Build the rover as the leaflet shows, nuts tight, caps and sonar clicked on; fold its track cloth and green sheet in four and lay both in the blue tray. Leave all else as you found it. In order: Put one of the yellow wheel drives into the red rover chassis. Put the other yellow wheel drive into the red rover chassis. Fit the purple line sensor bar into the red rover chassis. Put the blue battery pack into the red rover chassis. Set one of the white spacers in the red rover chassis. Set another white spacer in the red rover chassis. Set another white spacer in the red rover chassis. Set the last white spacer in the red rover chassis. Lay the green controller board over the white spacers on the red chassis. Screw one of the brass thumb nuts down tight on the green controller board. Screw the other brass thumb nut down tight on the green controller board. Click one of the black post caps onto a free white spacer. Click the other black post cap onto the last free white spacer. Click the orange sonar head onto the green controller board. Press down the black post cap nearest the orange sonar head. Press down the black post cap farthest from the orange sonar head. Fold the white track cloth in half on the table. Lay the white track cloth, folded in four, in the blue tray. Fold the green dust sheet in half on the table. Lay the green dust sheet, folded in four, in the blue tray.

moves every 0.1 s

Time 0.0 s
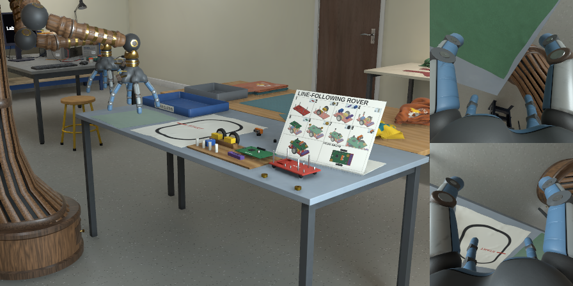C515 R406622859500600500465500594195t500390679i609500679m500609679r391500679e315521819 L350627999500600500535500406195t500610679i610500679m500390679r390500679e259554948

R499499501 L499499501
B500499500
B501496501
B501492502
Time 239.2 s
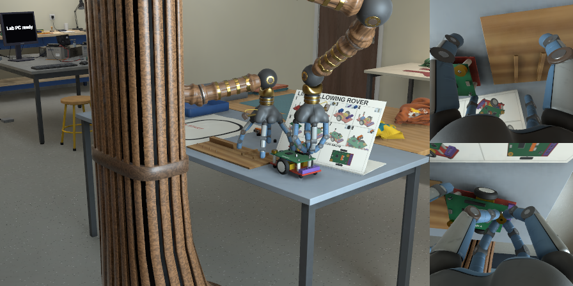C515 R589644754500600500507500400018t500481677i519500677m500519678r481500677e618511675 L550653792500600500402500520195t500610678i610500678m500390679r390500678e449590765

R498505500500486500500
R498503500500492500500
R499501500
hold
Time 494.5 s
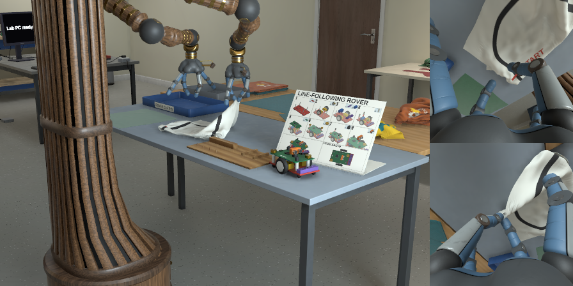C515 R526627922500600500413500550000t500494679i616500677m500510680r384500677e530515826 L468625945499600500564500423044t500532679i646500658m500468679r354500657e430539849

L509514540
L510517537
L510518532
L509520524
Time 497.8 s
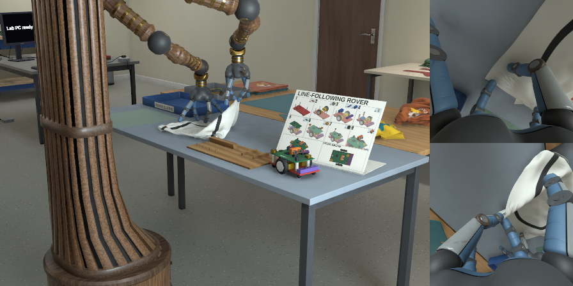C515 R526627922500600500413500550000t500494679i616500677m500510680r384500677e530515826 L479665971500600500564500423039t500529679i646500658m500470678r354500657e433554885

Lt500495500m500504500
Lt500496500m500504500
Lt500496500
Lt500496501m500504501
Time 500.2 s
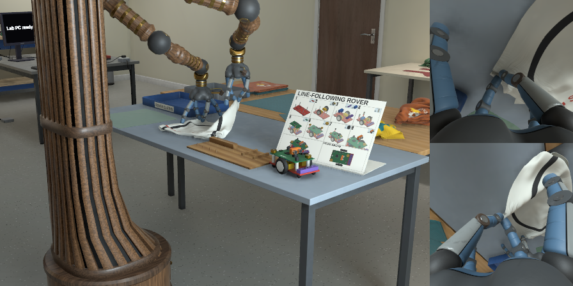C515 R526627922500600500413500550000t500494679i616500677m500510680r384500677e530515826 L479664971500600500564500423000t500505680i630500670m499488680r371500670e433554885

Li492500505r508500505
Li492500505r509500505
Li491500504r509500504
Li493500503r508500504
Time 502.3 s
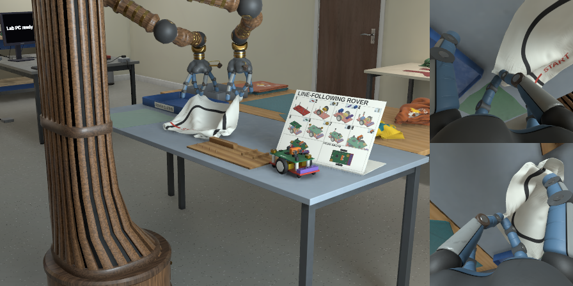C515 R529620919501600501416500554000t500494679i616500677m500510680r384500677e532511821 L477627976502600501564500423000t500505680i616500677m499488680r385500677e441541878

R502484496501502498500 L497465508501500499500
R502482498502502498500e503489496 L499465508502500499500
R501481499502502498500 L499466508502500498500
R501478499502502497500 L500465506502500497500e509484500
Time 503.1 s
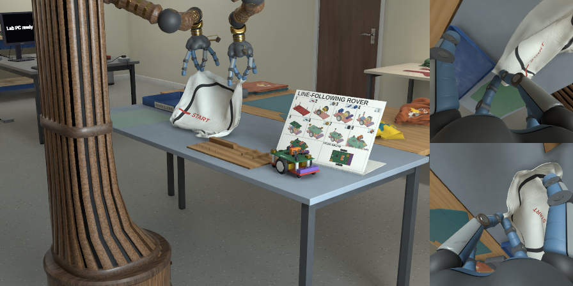C515 R532598918511599509418504557000t500494679i616500677m500510680r384500677e535499813 L479595982511599509564500423000t500505680i616500677m499488680r385500677e446529875

R504460504504500496500e503477493 L502463506504500496500
R504459504504500496500 L502464505504500496500
R505458504503500496500 L503462505504500495500
R504459504503500496500 L503463505503500496500
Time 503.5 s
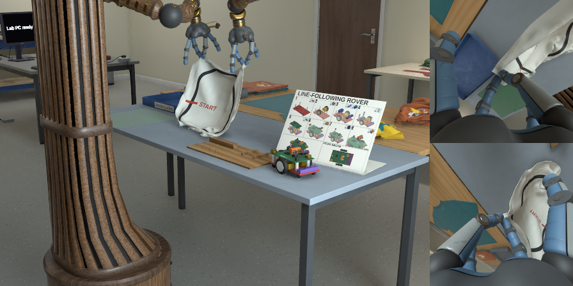C515 R535579920517597515419506558000t500494679i616500677m500510680r384500677e536489810 L481579985518597515564500423000t500505680i616500677m499488680r385500677e448523872

R504460505504499495500e500479496 L503463505503500496500e507482501
R505461505504500495500e500478496 L503463505504500496500
R504462505503500496500e500482496 L502464505504500496500
R504463504503500496500e499482498 L504464505504500495500
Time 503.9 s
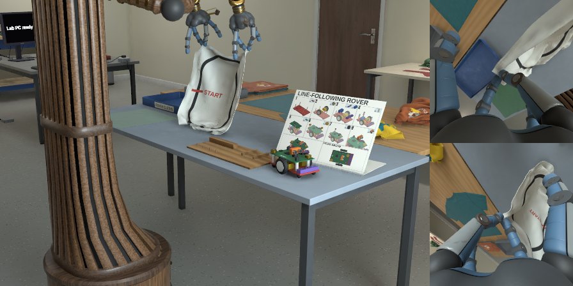C515 R538562922524595520419508558000t500494679i616500677m500510680r384500677e536479807 L484562987524595520564500423000t500505680i616500677m499488680r385500677e450516871

R504464504504500495500e499483496 L504464505504500495500
R504464505504500496500e499486495 L503464506504500496500
R505463505504500496500e498483498 L504463506504500496500
R505464505503500495500e498483498 L504465506503500496500
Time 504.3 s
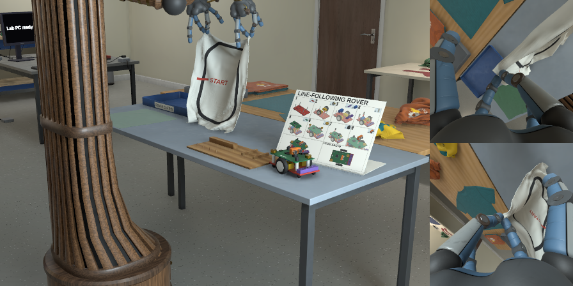C515 R541546925530592526419510558000t500494679i616500677m500510680r384500677e535470805 L487546989530592526564500423000t500505680i616500677m499488680r385500677e452509871

R504463506503500495500e498485499 L504464506503500495500
R505464506504500496500e498486497 L504464506504500495500
R505464506504500496500e497485498 L504464506504500496500
R505465505504500495500e497485499 L505465505504500496500
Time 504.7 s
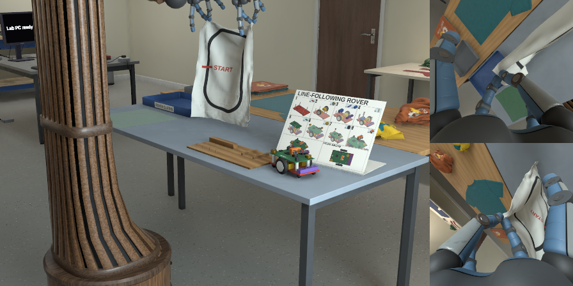C515 R544530927536588531420512559000t500495679i616500677m500510680r384500677e534462803 L489530992536588531564500423000t500505680i616500677m499488680r385500677e454502872

R504469505503500495500e498490500 L505469505504500496500
R503474505503500496500e498491500 L503474505503500496500
R502481504502500498500 L502481504502500497500
R501487502501500499500 L501488502501500498500
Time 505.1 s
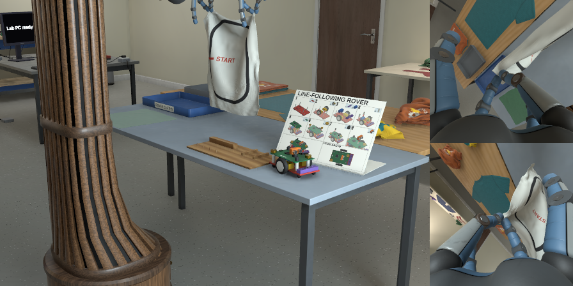C515 R547520929540585534421513559000t500495679i616500677m500510680r384500677e533457802 L492520994540585534564500423000t500505680i616500677m499488680r385500677e455497873

R499494501501500499500 L499495501
hold
L498499500
R498499500
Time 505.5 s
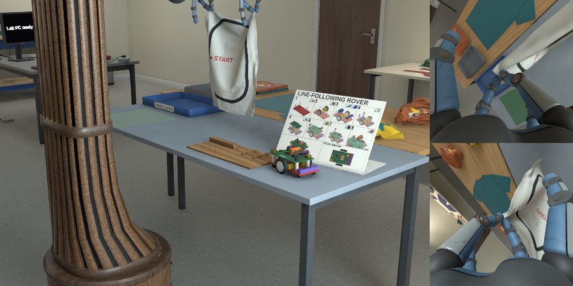C515 R547520929540585534421514560000t500495679i616500677m500510680r384500677e533457802 L492520994541585534564500423000t500505680i616500677m499488680r385500677e455497873

hold
hold
R497499500 L497499500
hold
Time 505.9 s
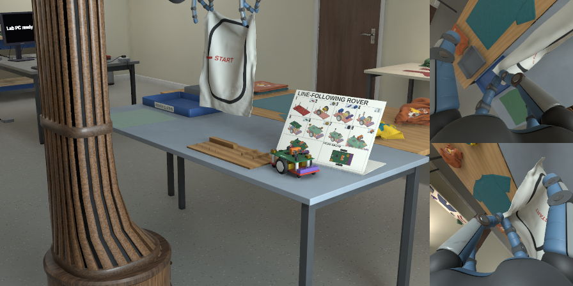C515 R547520929540585534421514560000t500495679i616500677m500510680r384500677e533457802 L492520994541585534564500423000t500505680i616500677m499488680r385500677e455497873

hold
hold
hold
hold
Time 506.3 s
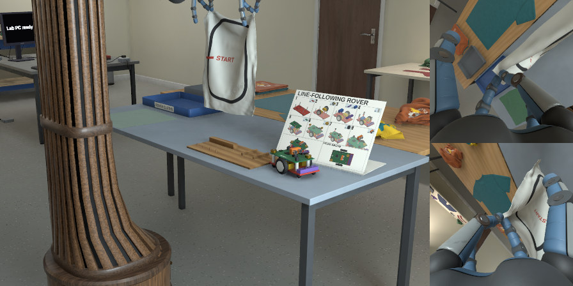C515 R547520929540585534421514560000t500495679i616500677m500510680r384500677e533457802 L492519994541585534564500423000t500505680i616500677m499488680r385500677e455497873

hold
hold
hold
hold
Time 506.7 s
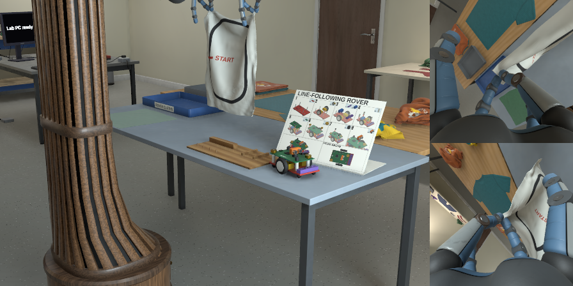C515 R547520929540585534421514560000t500495679i616500677m500510680r384500677e533457802 L492519994541585534564500423000t500505680i616500677m499488680r385500677e455497873

hold
hold
hold
hold
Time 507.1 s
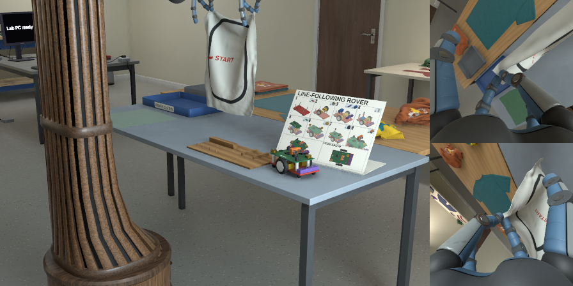C515 R547520929540585534421514560000t500495679i616500677m500510680r384500677e533457802 L492519994541585534564500423000t500505680i616500677m499488680r385500677e455497873

hold
hold
hold
R499499501 L498499501
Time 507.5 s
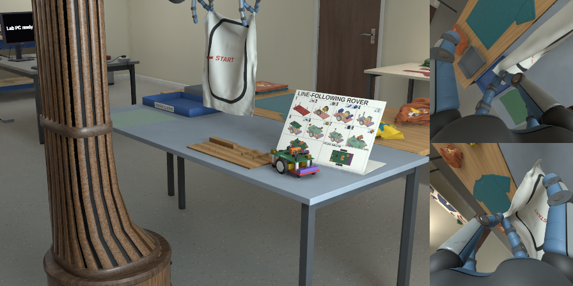C515 R547520929540585534421514560000t500495679i616500677m500510680r384500677e533457802 L492519994541585534564500423000t500505680i616500677m499488680r385500677e455497873

R503501504 L502501505
R507504508500500499500 L507504509501500499500
R511508512501500498500 L510509513
R513511513502500498500 L511512515501500498500
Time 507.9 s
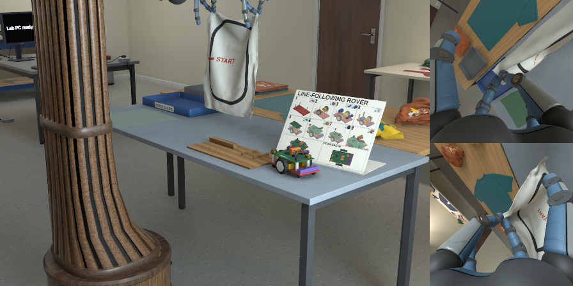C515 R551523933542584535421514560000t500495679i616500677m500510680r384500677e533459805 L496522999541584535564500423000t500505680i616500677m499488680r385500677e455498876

R511514511e502510509 L509515513502500498500
R507516506501500498500 L505517508
R499517500 L498518501
R492520494 L491520496
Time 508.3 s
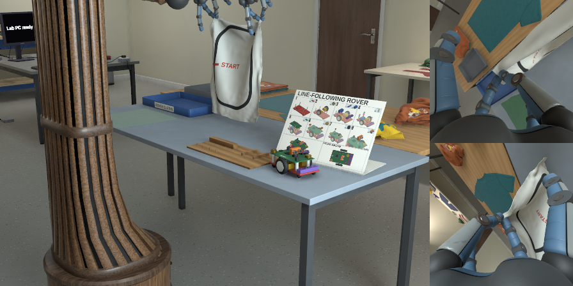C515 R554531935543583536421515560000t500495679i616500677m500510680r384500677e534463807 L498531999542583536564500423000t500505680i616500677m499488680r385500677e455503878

R488520491 L488520491e496512492
R486519489500500500500 L485519489
R484517488499500501500 L484518488499500500500
R482516487498500502500 L483516488498500502500
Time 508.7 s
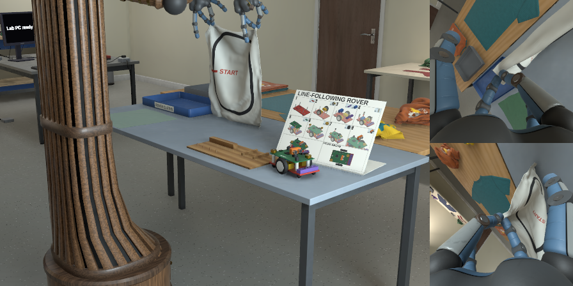C515 R548539930542584535421514560000t500495679i616500677m500510680r384500677e535468803 L492539996542583535564500423000t500505680i616500677m499488680r385500677e453509872

R482515487498500502500e501507495 L482515487498500503500
R482515487498500502500e501506494 L482516487498500502500
R483515487498500503500e501507495 L483516486498500502500
R483515487498500503500e501508495 L483516487498500503500
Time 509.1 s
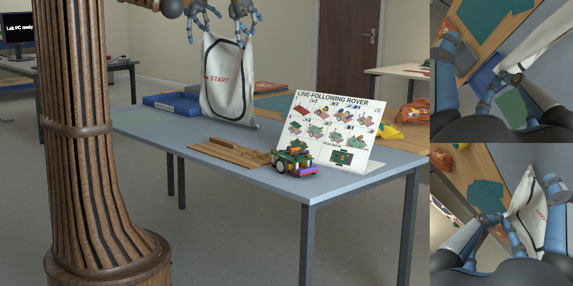C515 R541547924539586533421513559000t500494679i616500677m500510680r384500677e535471800 L485547990539586533564500423000t500505680i616500677m499488680r385500677e450513867

R483516487497500502500e501507496 L483515487498500503500
R483516487497500502500e500507499 L483516488497500503500
R483515488497500503500 L483516488497500503500
R484516488497500503500 L484516488497500503500
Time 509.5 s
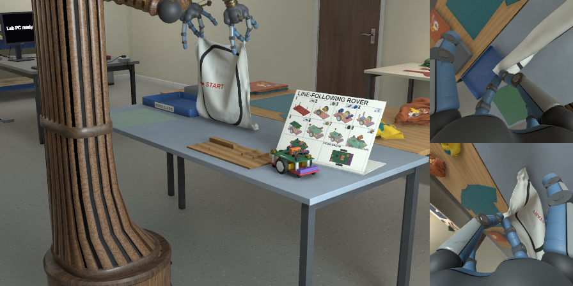C515 R534554918536588530420512559000t500494679i616500677m500510680r384500677e535474799 L478554984536588530564500423000t500505680i616500677m499488680r385500677e447517863

R484517487498500503500 L484517488497500503500
R484517487498500503500 L484517488498500503500
R484516488497500503500 L484517487498500503500
R484516488497500503500 L484517488497500503500
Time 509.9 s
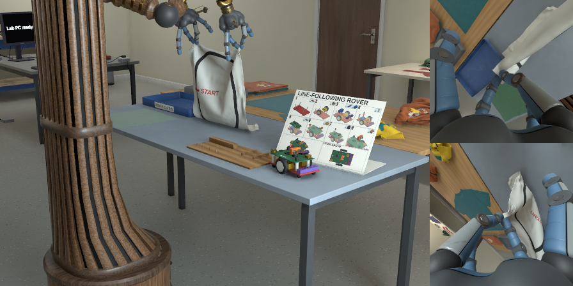C515 R528562913532591527420511559000t500494679i616500677m500510680r384500677e535478797 L471562979532591527564501423000t500505680i616500677m499488680r385500677e444522859

R484517489497500503500e500507499 L484517489497500503500e495504494
R484518489497500503500 L484518489497500503500
R484518489497500503500 L485518488497500503500
R485517488497500503500 L485518488497500503500
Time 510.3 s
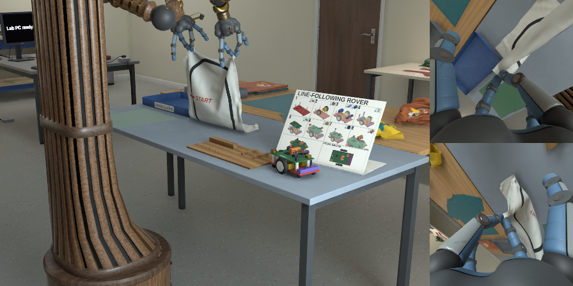C515 R521571907527593523419509558000t500494679i616500677m500510680r384500677e536482796 L465571974528593523564500423000t500505680i616500677m499488680r385500677e441525856

R485517488497500503500 L485517488497500503500
R484518488497500503500 L484518488497500503500
R485517489497500503500 L484518488497500504500
R485517488497500503500 L484518489497500504500
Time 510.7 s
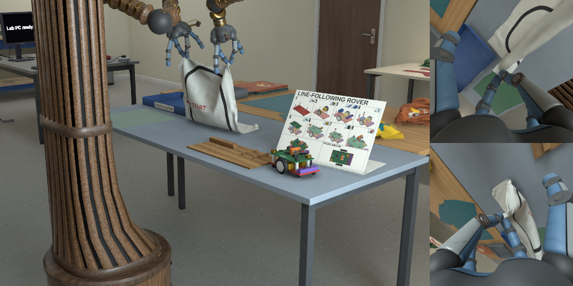C515 R515579902523595519419508558000t500494679i616500677m500510680r384500677e535487795 L459579968523595520564500423000t500505680i616500677m499488680r385500677e438529852

R484517488497500503500e500510497 L485518489497500503500
R484518488497500503500e500509498 L485517488497500503500
R485518489497500503500e500508499 L484517488497500503500
R485517488497500503500 L485518489497500503500
